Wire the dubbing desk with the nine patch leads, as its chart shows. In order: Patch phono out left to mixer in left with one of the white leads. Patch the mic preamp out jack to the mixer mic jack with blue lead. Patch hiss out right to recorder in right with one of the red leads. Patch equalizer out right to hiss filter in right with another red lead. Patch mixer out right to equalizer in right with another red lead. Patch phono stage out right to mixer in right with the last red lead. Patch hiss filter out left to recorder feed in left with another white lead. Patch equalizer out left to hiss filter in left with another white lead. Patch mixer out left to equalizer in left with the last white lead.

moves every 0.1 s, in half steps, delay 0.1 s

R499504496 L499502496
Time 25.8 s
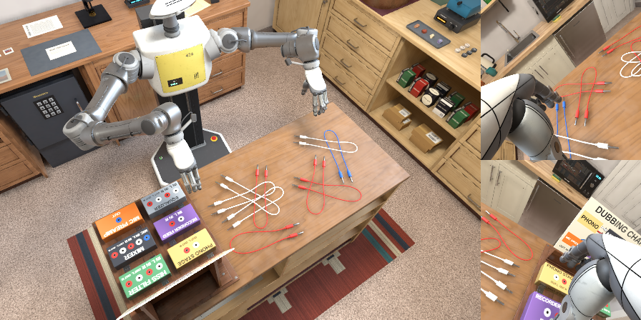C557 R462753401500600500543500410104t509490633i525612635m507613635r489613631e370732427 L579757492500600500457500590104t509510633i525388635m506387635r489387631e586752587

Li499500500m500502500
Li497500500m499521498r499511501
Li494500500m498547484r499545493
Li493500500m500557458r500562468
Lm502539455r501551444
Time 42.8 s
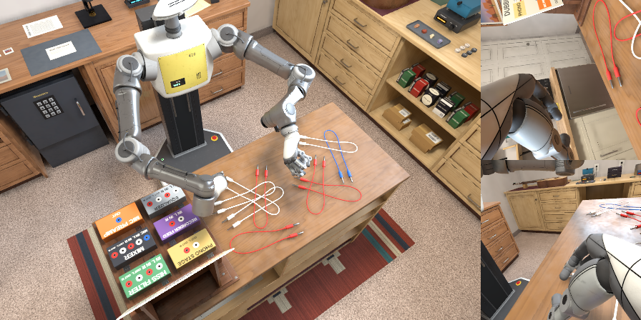C557 R481801425460574554580500560012t516531622i518571624m507547581r489543572e413762425 L576765418575556464544500590012t516469622i518429623m507453580r489457571e580762535

L504504501 B515523564
B516525571
B517527577
B518528581
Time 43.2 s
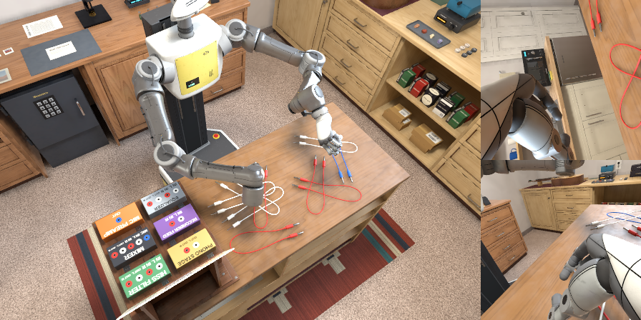C557 R521801438450574545566500575012t516531622i518571624m507547581r489543572e453762424 L615765449580556479526500597012t516469622i518429623m507453580r489457571e595762564

B518528581
B518527580
B518526577
B517524572
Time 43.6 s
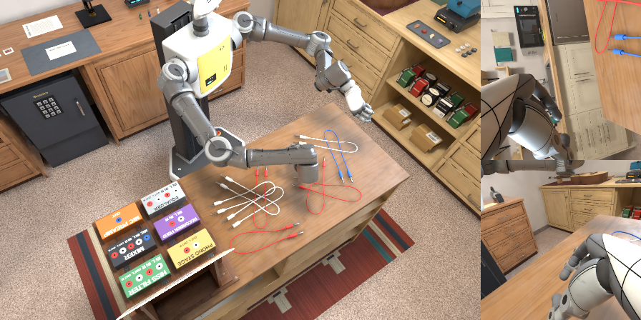C557 R562801461440574532548500588012t516531622i518571624m507547581r489543572e498762432 L651766494583556497503500600012t516469622i518429623m507453580r489457571e605762601

B516521564
B513518553
B509514541
B506511530
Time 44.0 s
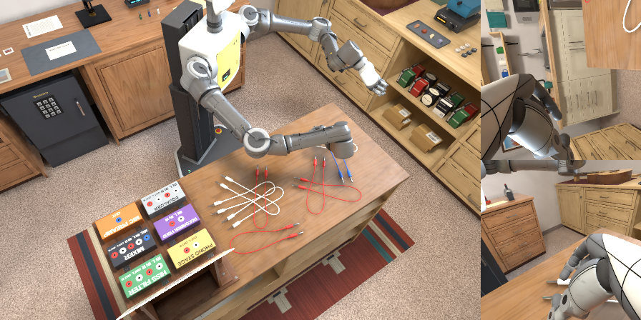C557 R586800482437574522533500595012t516531622i518571624m507547581r489543572e526762441 L668765528582556510487500599012t516469622i518429623m507453580r489457571e607762627

B503506517
hold
hold
hold
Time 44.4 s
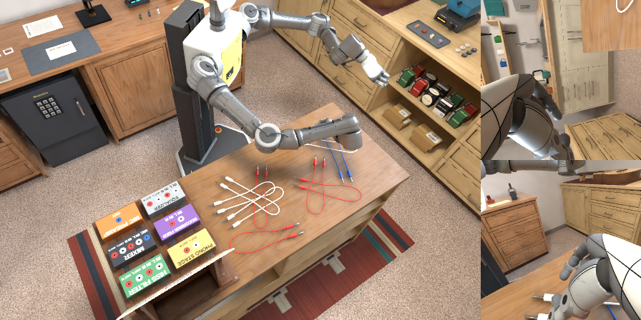C557 R590800486436574520530500595012t516531622i518571624m507547581r489543572e532762444 L671765536582556513484500599012t516469622i518429623m507453580r489457571e607762632

hold
hold
hold
hold
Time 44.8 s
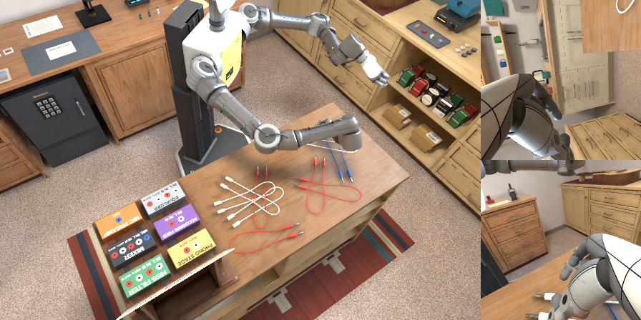C557 R590800487436574520530500595012t516531622i518571624m507547581r489543572e532763444 L671765536582556513484500599012t516469622i518429623m507453580r489457571e606762632

hold
hold
hold
R525524485500486500500 L487520514500514500500
R542540477500474500500 L474536527500526500500
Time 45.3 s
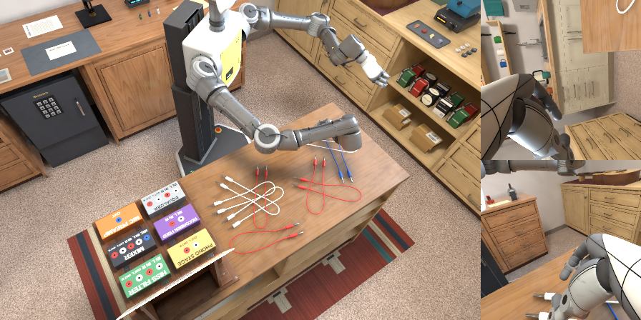C557 R590801486436574520529500596012t516531622i518571624m507547581r489543572e534762447 L671765535582556513485500599012t516469622i518429623m507453580r489456571e606762634

R536532487500478500500 L480534528501520502500
hold
L496502493500502500500
hold
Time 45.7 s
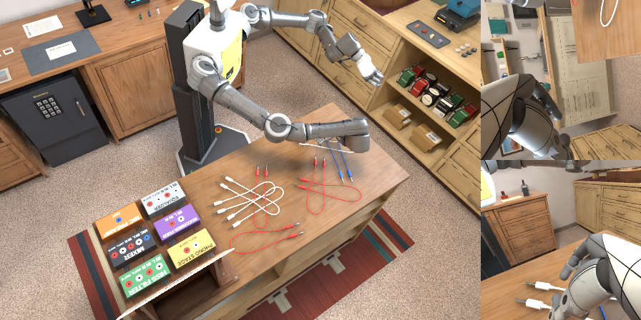C557 R596805484434574512518500598012t516530622i518571624m507547581r489543572e542761456 L667770540583556503496500600012t516469622i518429623m507453580r489456571e604763641

R503506495500498500500
R504504499
hold
hold
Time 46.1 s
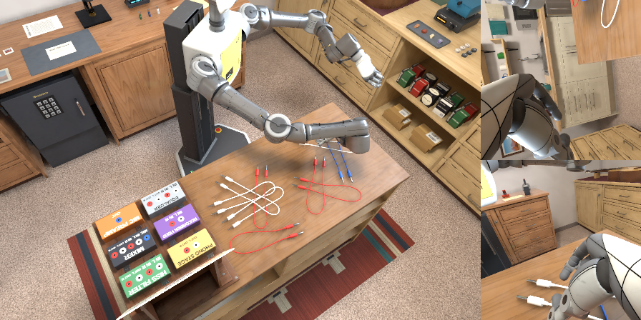C557 R596806483434574512517500598012t516530622i518571624m507547581r489543572e543761457 L667770539583556503496500600012t516469622i518429623m507453580r489456571e604764641

hold
R499504496 L500504494
L500504494
R499504496
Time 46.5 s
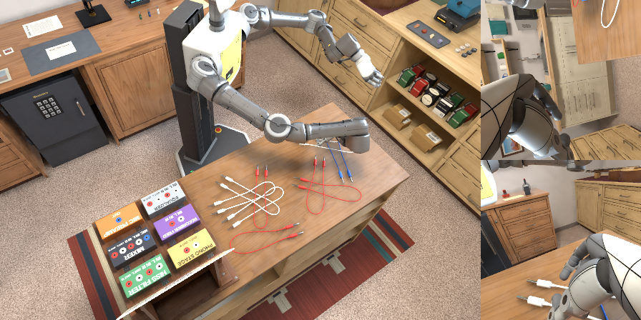C557 R595805483434574512517500599012t516530622i518571624m507547581r489543572e542761456 L667770539583556503496500600012t516469622i518429623m507453580r489456571e604764641

hold
hold
hold
R485520500e487500483
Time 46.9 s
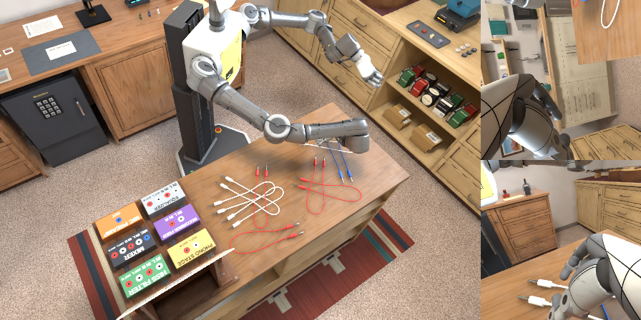C557 R595805483434574512517500599012t516530622i518571624m507547581r489543572e542762456 L667769539583556503496500600012t516469622i518429623m507453580r489456571e604764641

R470534504e470506464
R459544502e462516458
R459544502
R462544504 L501502498
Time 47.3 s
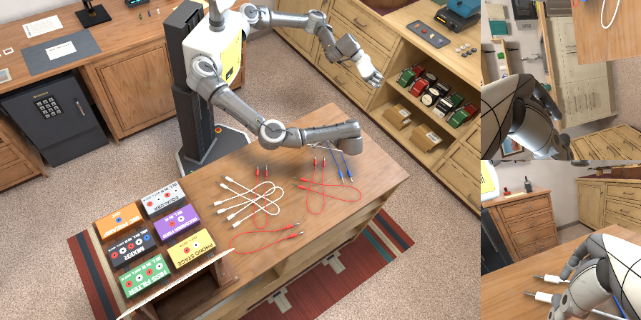C557 R588813484434574511517500599012t516530622i518571624m507547581r489543572e535765449 L667769539583556503497500600012t516469622i518429623m507453580r489456571e604764641

R468546504
R480536495
R491524488
R499518488500500500500
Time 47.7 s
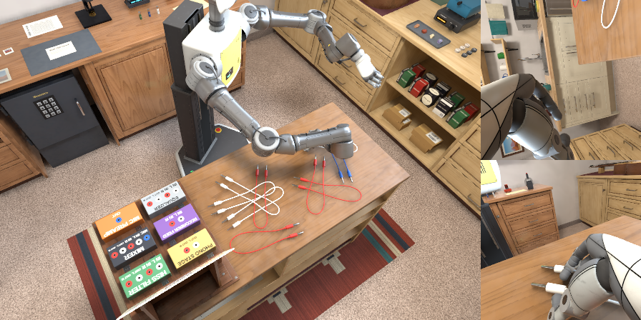C557 R583819484434574512517500599012t516530622i518571624m507547581r489543572e530769445 L667769539583556503496500600012t516469622i518429623m507453580r489456571e604764641

R500518492
R501514496
hold
hold
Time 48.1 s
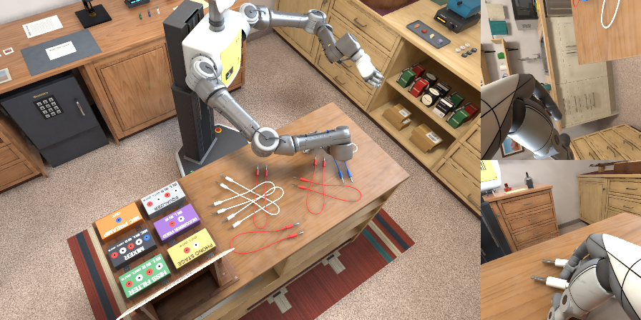C557 R583821483434574511517500599012t516531622i518571623m507547581r489543572e531770446 L667769539583556503496500600012t516469622i518429623m507453580r489456571e604764641

Rr500500499
Rt500501500i500498500
Rt501504500i501495500
hold
Ri500495500
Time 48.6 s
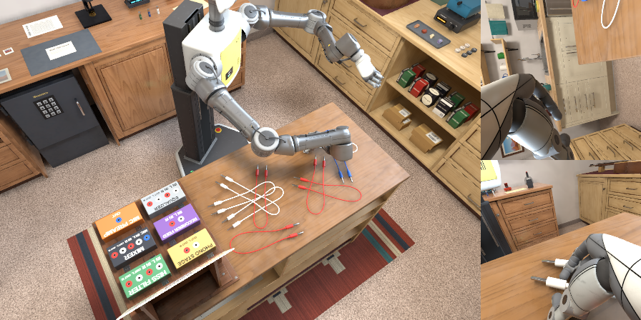C557 R583821483434574511517500599008t517533622i518568624m507547581r489543571e531770446 L667769539583556503496500600012t516469622i518429623m507453580r489456571e604764641

Rt500504501i500495500
Ri500495500
Rt501504500i501495500
Rt500500501i500499500
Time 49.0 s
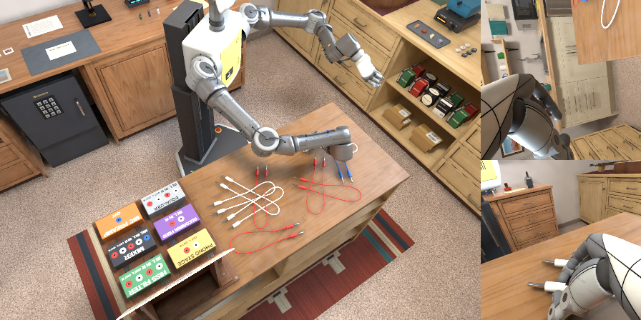C557 R583821483434575511517500599003t517535622i519563624m507547580r489543571e531770446 L667769539583556503496500600012t516469622i518429623m507453580r489456571e604764641

Rt501505499i501495498m500500499
Rt501511497i502490495m500500496r500500497
R501504498t501515495i502486493
R504478499t501514495i502487493m500500496r500500497
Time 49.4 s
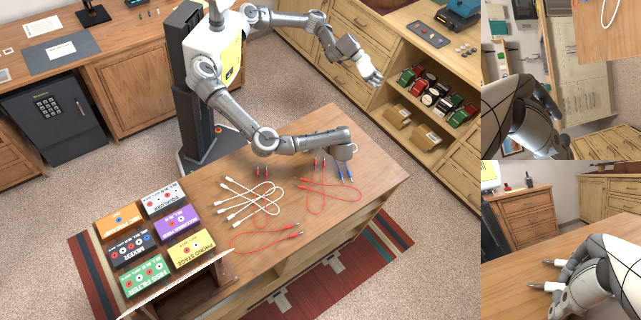C557 R583821483434575511517500599001t517537622i519561623m507547578r489543569e531770446 L667769539583556503496500600012t516469622i518429623m507453580r489456571e604764641

R506446498t501514495m500500497r500500497
R508414498t501509497i502491496m500500497r500500497e505448486
R510398497499500498500t500506499i501494498m500500497r500501497e507436486
R512390499500498492500t500506498m500500497r500501497e505434486
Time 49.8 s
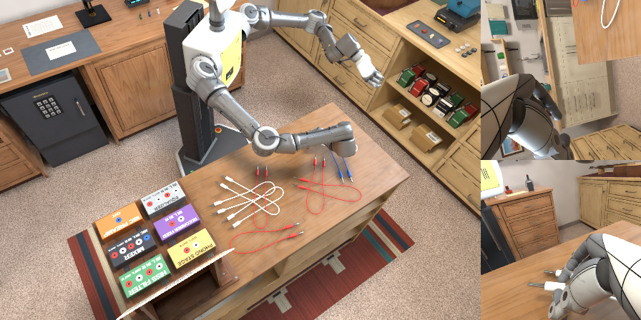C557 R584808483434575511517500599001t517537622i519562624m507547574r489544565e531761443 L667769539583556503496500600012t516469622i518429623m507453580r489456571e604764641

R512390499498496486500i501494497m500500497r500501497e498434486
R512390499498496484500t500507497i501493496m500500497r500501497e499436490
R514390498497496482500t501508497i502492495m500501497e503434495
R516390498499496480500t500507498i501493497r500501499e503430497 L499504496500502500500
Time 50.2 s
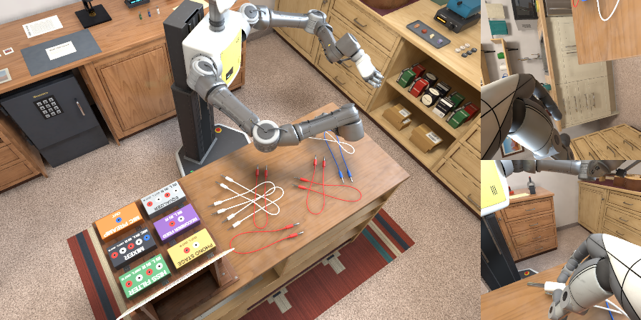C557 R587784483442581508515501599001t517537622i519562624m507547570r489545561e530748440 L667769539583556503496500600012t516469622i518429623m507453580r489456571e604764641

R516392498499496480500t500508498i501492497m500501499r500501499 L497502495500506500500
R516390498498496478500t501510497i502491496m500501499 L492502494500508500500
R518390499498496478500t501511496i502489495 L489502490500510500500
R518392499498494476500t501513496i502488494 L487504489501512502500
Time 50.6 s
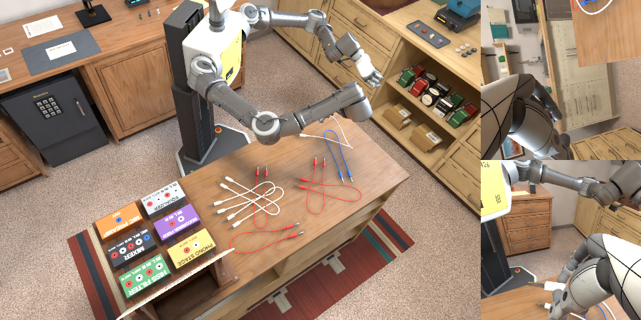C557 R590761483456590505512500599001t517537622i520562624m507549568r489546560e530735440 L666769538583556499501500600012t516469622i518429623m507453580r489456571e604763642

R520394499498494476500t501514495i502487493e512428522 L484506488501514502500
R520394499497494474500t501514495e510426524 L480506485500516500500
R522392498497494472500t501513495e512428530 L473510482500518500500
R522392496498494469500t501513495e510430530 L468512479500522500500
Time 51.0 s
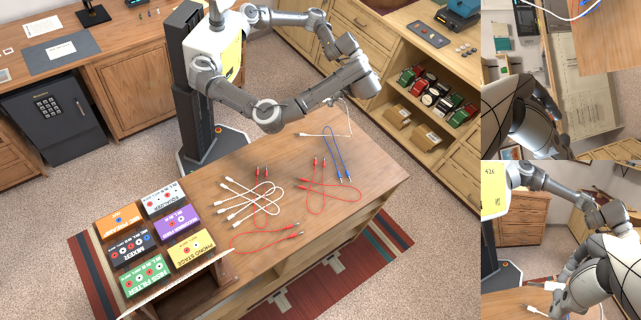C557 R595739484473596502508500600001t518538622i519561624m507549567r489546560e531722444 L662770536583556491511500599012t516469622i518429623m507453580r489456571e604762644

R522394498498494469500t501513495e509430535 L463514477500524500500
R524394498500494467500t501513495e508430537 L456518472500528500500
R527396499499492465500t501513495e509432543 L451524469501530502500
R529400499499492463500t501513495e507434544 L445526465501532502500
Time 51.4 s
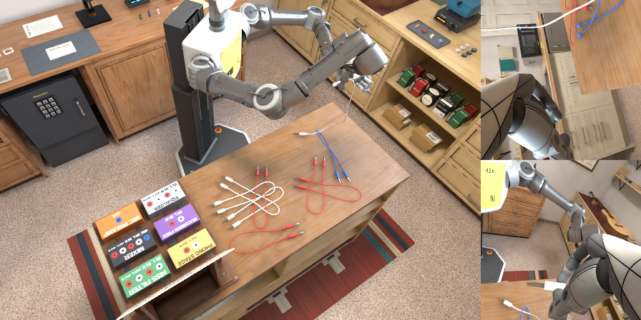C557 R601716484495600500503500600001t518538622i520561624m507549567r489546560e532708450 L653772531580555476529500596012t516469622i518429623m507453580r489456571e603762647

R529406499499492463500t501513495e503438545 L441530462500536500500
R528416497500492461500t501513495e501446537 L436534461500538500500
R528424497500492461500t501513495e496456532 L436536461501538502500
R528440495502494460500t501513495 L439536462501536502500
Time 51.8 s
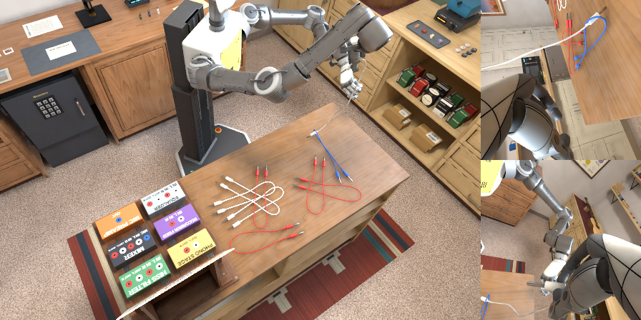C557 R607696484522598500497500600001t518538622i520561624m507549567r489546560e532698456 L640778523571555457552500586012t516469622i518429623m507453580r489456571e603761647

R528452497502494460500t501513495 L441538464501536502500
R528472495502492460500t501513495 L445538465501536502500
R526492495503492462500t501513495 L452536467501534502500
R525524493505492462500t501513495 L462534473500530500500
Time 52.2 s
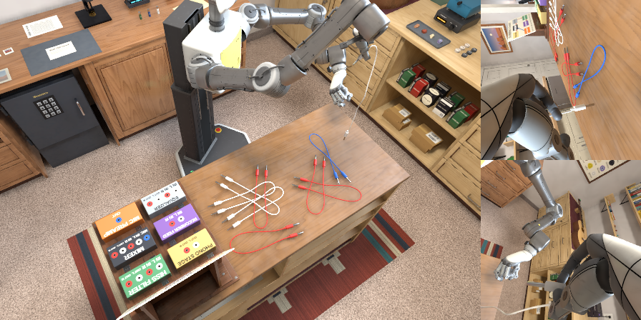C557 R614686484548588503492501600001t518538622i520561624m507549567r489546560e530699453 L627785515558556441571500570012t516469622i518429623m507453580r489456571e604757645

R523548494505492464500t501513495 L470530479500526500500
R515560496505496478500t501513495 L480522485501518502500
R510554497502498491500t501513495 L489514490502510501500
R504534499t501511496i502489494e498514492
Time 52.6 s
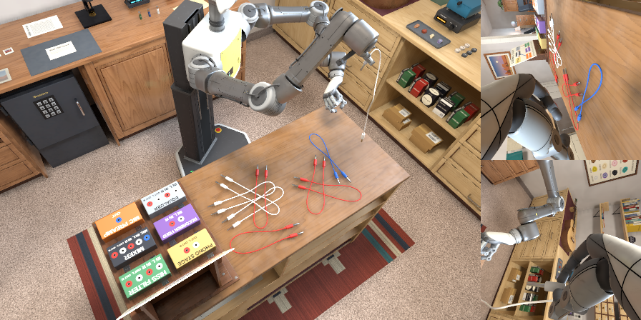C557 R618694484564576507489500599001t518538622i520561624m507549567r489546560e527712443 L621790511548556432581500558012t516469622i518429623m507453580r489456571e606753642

Rt501507498i501493497r500501500 L498504499500502500500
Rt500506498i500494497
hold
R503504495t501506498
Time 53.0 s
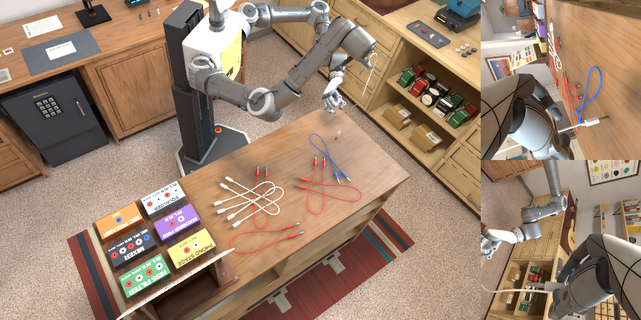C557 R618697484565576507488501599002t517537622i519562624m507549567r489547560e527712442 L621790511547555431582500557012t516469622i518429623m507453580r489456571e606753642

hold
hold
R501504498
hold
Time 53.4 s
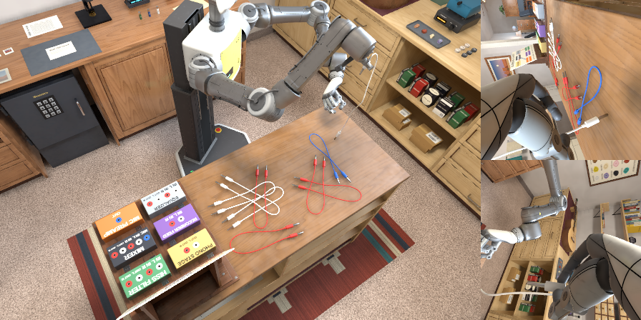C557 R619697484564576507488500599002t517537622i519562624m507549567r489547560e527712443 L621790511547556432582500557012t516469622i518429623m507453580r489456571e606753642

hold
hold
hold
L505534472502506508500
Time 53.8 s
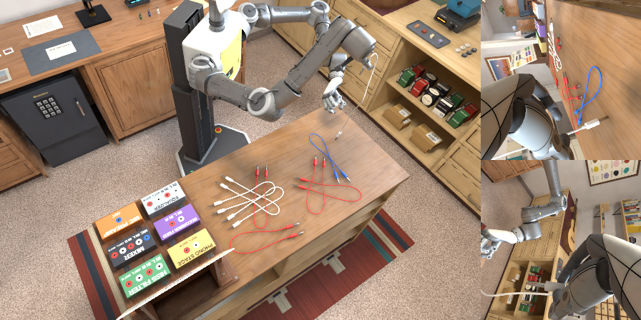C557 R619697484564576507488500599002t517537622i519562624m507549567r489547560e527712443 L621790511547556432582500557012t516469622i518429623m507453580r489456571e606753642

L507562447502512516500
L507576432501516520500
L508574436501514518500
L511556446501510512500
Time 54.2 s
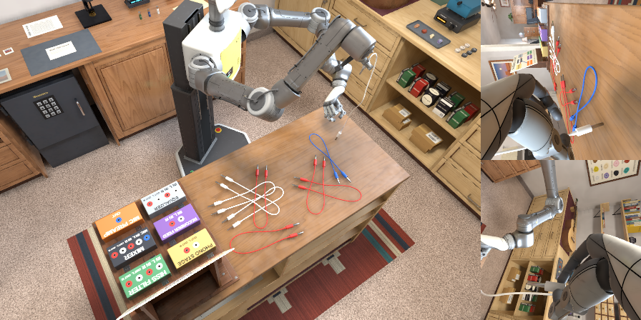C557 R619697484564576507488500599002t517537622i519562624m507549567r489547560e527712443 L621802501535561429586509550012t516469622i518429623m507453580r489456571e607764628

L515536455
L515522463
L513516472
L510510483
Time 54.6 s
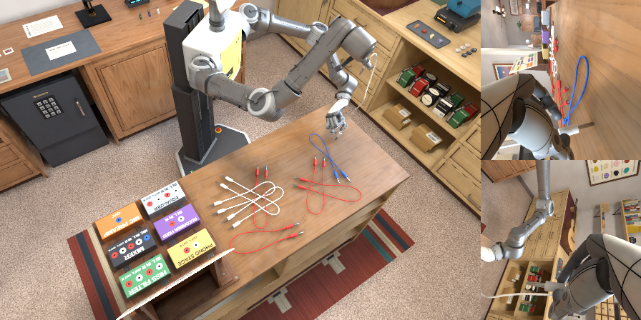C557 R619697485564576507488501599002t517537622i519562624m507549567r489547560e527712443 L624809493530562428588512547012t516469622i518429623m507453580r489456571e606770619

hold
hold
hold
hold
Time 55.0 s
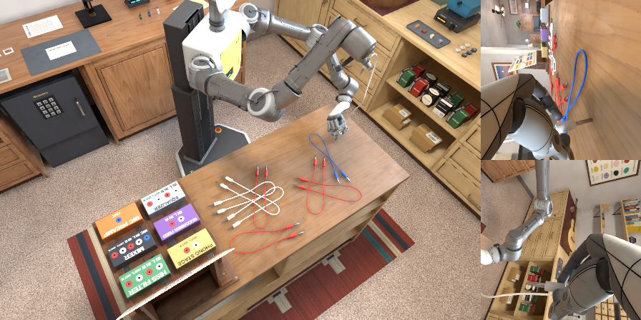C557 R619697484564576507488500599002t517537622i519562624m507549567r489547560e527712443 L625809491531562428587512547012t516469622i518429623m507453580r489456571e606770618

hold
L502502499
hold
hold
hold
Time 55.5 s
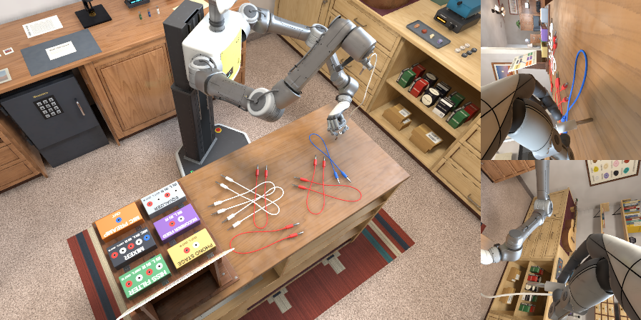C557 R619697484564576507488500599002t517537622i519562624m507549567r489547560e527712443 L625809492531562428587511547012t516469622i518429623m507453580r489456571e606770618

Lt500498500i500501500
Lt501495500i501505500
Rt500506498i501495498r500499500 Lt501495500
Rt500505498m500500501 Lt501495500i501505500
Rt500505498r500499501 Lt501495500i500505500
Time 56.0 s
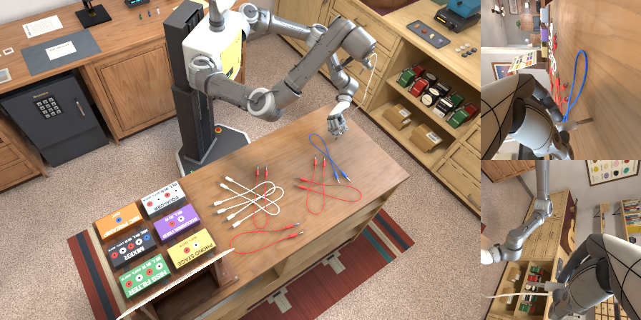C557 R619697484564576507488500599002t517537622i519562624m507549568r489546560e527712443 L625809492531562428587511547005t517464622i519434624m507453580r489456571e606770618

Rt500505498 Lt501495500i500505500
Lt500498500i500505500
Rt500505499 Lt500497498i500503498
Rt500505499m500499501 Lt501493497i502507496m500500497r500500497
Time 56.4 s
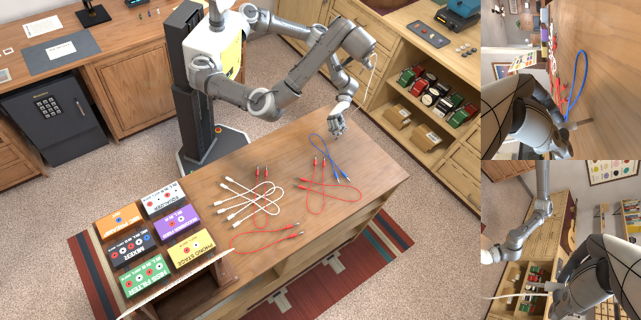C557 R619697484564576507488500599002t517537622i519562624m507549568r489546561e527712443 L625809492531562428587511547001t518462623i519437624m507453580r489456571e606770618

Rt500505498 Lt501489496i502510495
R501504496t500506498m500500501 L501500498t501490496m500500496r500500497
R498512492501502498500 L503478495t501489496m500500497r500500497
R495522489501504496500 L504450493501500498500t501489496m500500497r500500497e510460508
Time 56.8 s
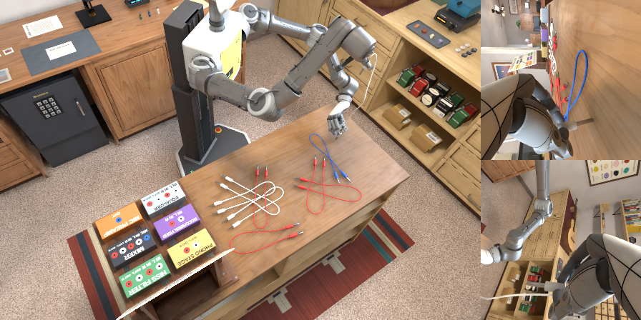C557 R619697484565576507489500599002t517537622i519562624m507548569r489546561e526713442 L625807492531562428587512547000t518461622i519438623m507453575r489456567e606769618

R487542481502508493500 L507424486503500495500t501489496m500500497r500499497e514440505
R478560473502512491500 L510416481503500495500t501489496m500500497r500499497e513440495
R473580466501514489500t500506498 L512422476501502496500t501489496m500500497r500499497e510448489
R472590462501514487500t500505498 L516432475500502494500t501489496m500500497r500499497e507458486
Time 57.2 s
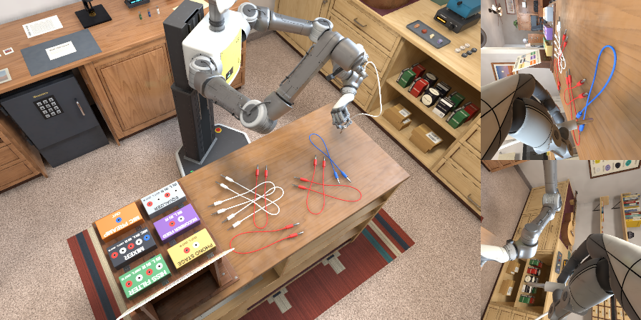C557 R615708480570571502497500600002t517537622i519562624m507548569r489546561e517723432 L627790489533562428588508547000t518461622i519438623m507453572r489455563e608757616

R470596462501514487500t500505498r500500501 L518448475500502494500t501489496m500500497e504466484
R470594462501514487500t500506498i501494497 L516460475500502494500t501489496m500499498r500499498e503474481
R470594462501514487500t500507498i501493497m500500499r500500499 L516466473500502494500t501489496m500499498r500499499e501478481
R470590464501514487500t500509497i501492496 L516472475500502494500t501489496m500499499e500484484
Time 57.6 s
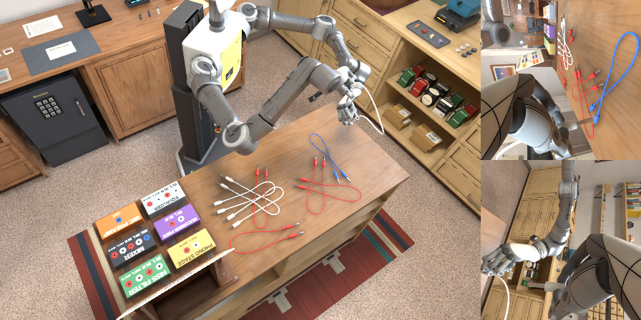C557 R608726472576564494507500600002t517537622i519562624m507548569r489546562e501738422 L630780484534560428589504545000t518460622i519438623m507452568r489454560e609751610

R476576471501512489500t500510497i501491496m500500499r500501499 L513478480500502494500t501490496
R484554479500508492500t500511496i502490495 L509486485500502494500t501490496
R493530489t500511496 L506492490501500496500t501490496
R498512494499502498500t500507498i502493497m500500499 Lt501489496
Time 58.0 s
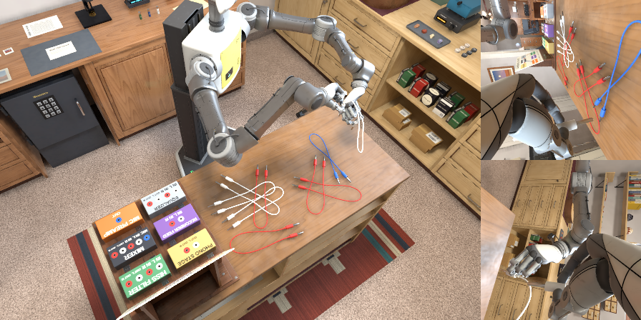C557 R605737468580559489514500599001t518538622i519562624m507548568r489547560e491745418 L632776481536559428590500544000t518460622i519438623m507452568r489454560e609749607

Rt500504499i501495498 Lt501489496
Rt499504499m500500501 Lt501490496
Rt500505499r500499501 Lt501490496
Rt500505498 Lt501490496
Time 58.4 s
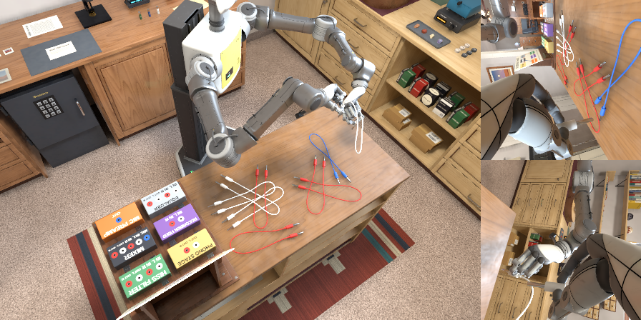C557 R605737468580559489514500599002t517537622i519562624m507548569r489547561e491745418 L632776481536559428589500545000t518460622i519438623m507452568r489454560e609749606

Lt501489496
L501506498t501489496
Lt501490496
Lt501490496
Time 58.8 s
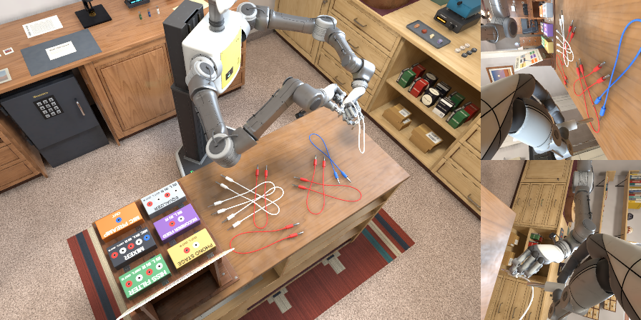C557 R605737468580559489514500599002t517537622i519562624m507548569r489546561e491745418 L632777481536559428589500545000t518460622i519438623m507452568r489454560e609749606

Lt501490496
Lt501489496
Lt501489496
Lt501490496
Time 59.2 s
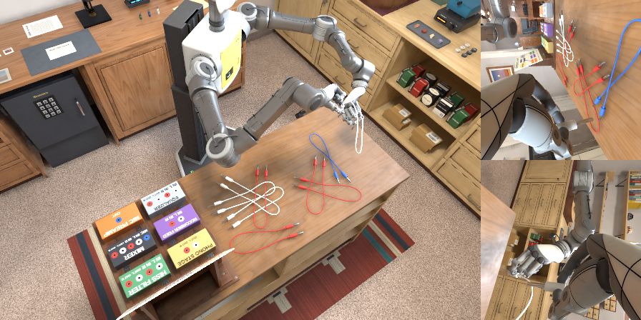C557 R605737468580559489514500599002t517537622i519562624m507548569r489546561e491745418 L632777481536559428589500545000t518460622i519438623m507452568r489454560e609749606

Lt501490495
Lt501490496
Lt501490496
R501504496 L501502496t501489496
R496510486500504500500 L506496490500496500500t501489496
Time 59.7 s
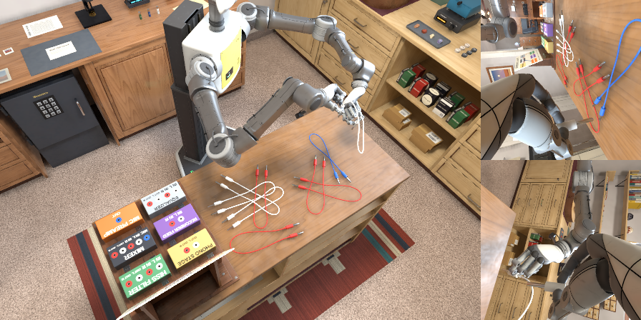C557 R605737468580559489514500599002t517537622i519562624m507548569r489546561e491745418 L632776481536559428589500545000t518460622i519438623m507452568r489454560e609749606

R494516477500508500500 L512490484500492500500t501489496
R495514481 L511490487500492500500t501489496
R499508490500504500500 Lt501489496
Lt501490496
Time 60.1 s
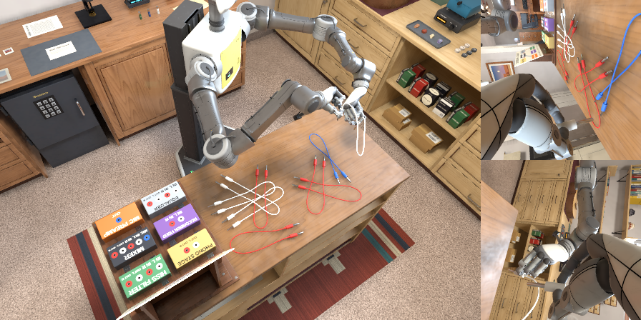C557 R603739465579559486518500598002t517537622i519562624m507548569r489546561e488746417 L634774479539559430587500548000t518460622i519438623m507452568r489454560e609747605

R501504498t500505499 Lt501490495
Lt501489496
Lt501489496
Lt501489496 B499499498
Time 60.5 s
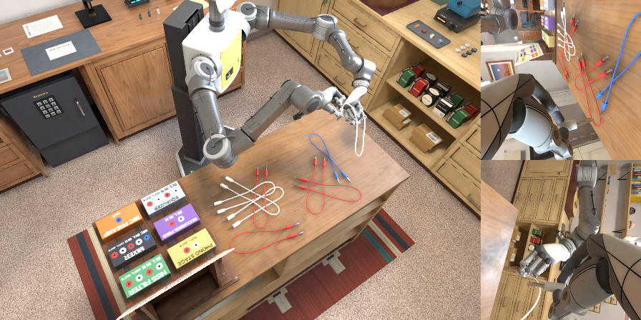C557 R603739465579559485519500598002t517537622i519562624m507548569r489546561e488746417 L634774480539559429587500549000t518460622i519438623m507452568r489454560e609747605

Lt501489496 B497493492
Lt501489496 B493483481
Lt501489496 B488471468
Lt501489495 B484462457
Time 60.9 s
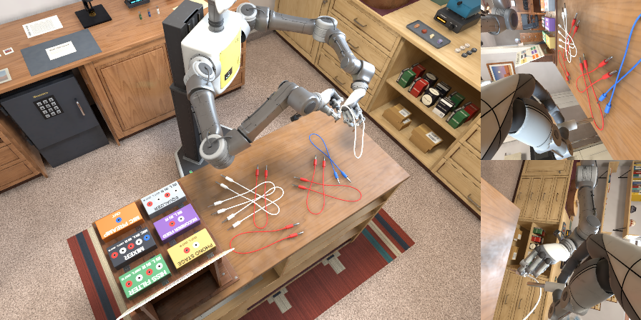C557 R597739458578559482522501598002t517537622i519562624m507548569r489546561e475746412 L627774471536559428589501545000t518460623i519438623m507452568r489454560e605747593

Lt501490495 B480454447
Lt501490495 B477447439
Lt501489496 B473442433
Lt501489496 B471438428
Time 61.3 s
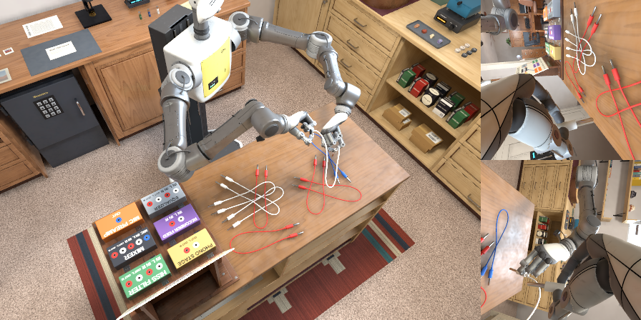C557 R560740425575559470537500593002t517537622i519562624m507548569r489546561e431746398 L592774433525559423595500531000t518460622i519438623m507452568r489454560e589747556

Lt501489496 B470436425
Lt501489496 B470436425
Lt501489496 B471437427
Lt501489496 B472440430
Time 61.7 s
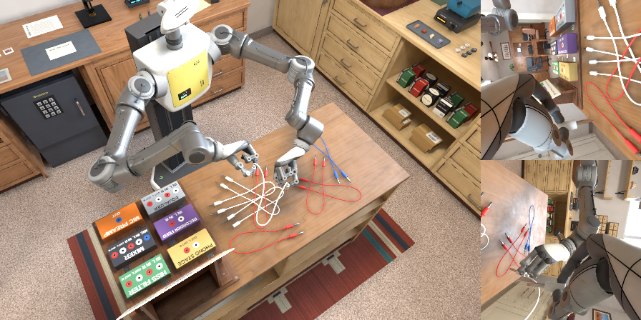C557 R502739391567559455556499583002t517537622i519562624m507548569r489546561e373746392 L535774392508559420600499510000t518460622i519438623m507452568r489454560e560748513

Lt501489496 B475445436
Lt501489496 B478453444
Lt501489495 B482460453
Lt500490495 B486469463
